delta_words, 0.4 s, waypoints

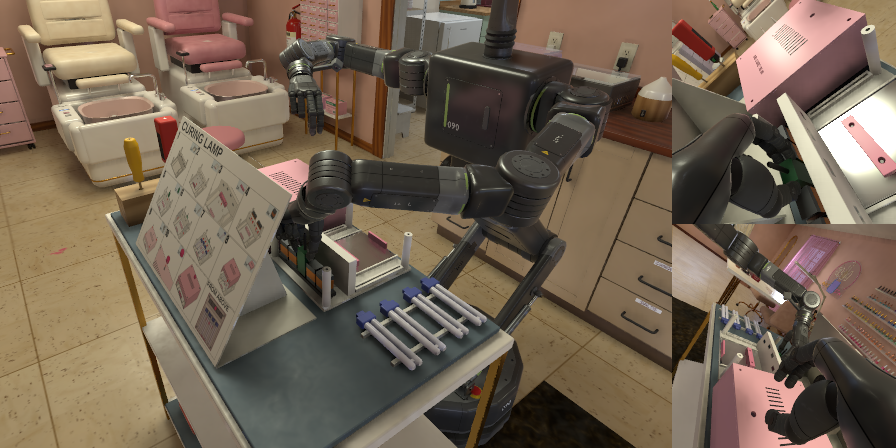R -46 373 1038, 9 91 -42, 18 -42 -89, 33, tips 15 23 124, 24 71 126, 6 71 125, -10 40 66, -21 39 60. L -51 493 702, 1 100 1, 59 0 -81, 21, tips 15 -28 124, 25 -65 125, 7 -65 125, -10 -43 56, -22 -42 51. Base. Camera 577, 1 53 85, 100 -2 0

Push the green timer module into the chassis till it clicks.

R left 33 down 14 away 18 tipaway 5 cw 12 tipright 2 close 11t500505500i500494500m500495500r500500500l500500500 L down 3 near 1 close 12t500500500i500500500m500500500r500500500l501500500 B500500500
